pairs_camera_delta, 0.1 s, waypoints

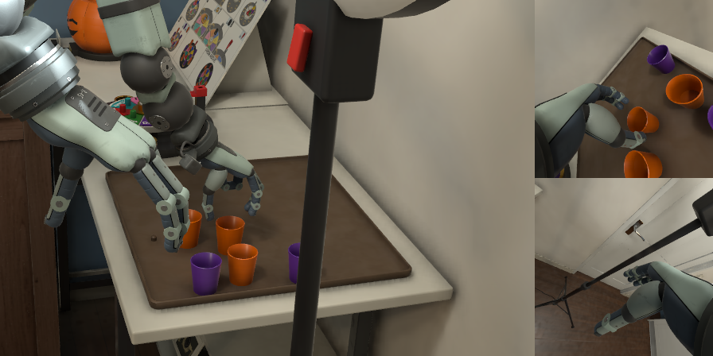R -121 36 707, -6 89 44, 99 10 -6, 81, tips 13 -10 103, 18 89 104, 3 90 105, -11 90 102. L -55 49 1324, -6 89 44, -90 14 -41, 53, tips 13 -7 104, 20 -72 105, 5 -72 105, -8 -34 55. Base. Camera 707, 6 -90 -44

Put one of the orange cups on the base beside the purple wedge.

R: position x=+0 y=+0 z=+0 rotation rx=+0.0 ry=+0.0 rz=+0.0 | L: position x=+0 y=+4 z=+2 grip=-1 thumb thumb_x=+0 thumb_y=+0 thumb_z=+0 index index_x=+0 index_y=+1 index_z=+0 middle middle_x=+0 middle_y=+0 middle_z=+0 ring ring_x=+0 ring_y=+0 ring_z=-1 | base forward=+0 left=+0 turn_left=+0.0
